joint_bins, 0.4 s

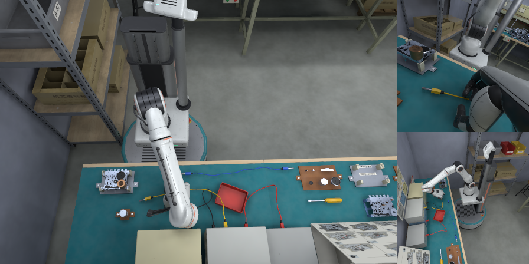R joints -19 26 91 -45 122 160, 495 92 6, 8 -26 -96, -100 -4 -7, 11, tips 24 43 155, 25 90 156, 9 61 103, -14 57 92, -31 56 81. Torso joints 304. Base. Camera 731 223 1164, -44 1 -90, 1 100 1

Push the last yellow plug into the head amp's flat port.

129 125 127 123 134 122 21 128 129 128 128 127 128 128 129 129 128 128 129 129 128 130 128 128 128 128
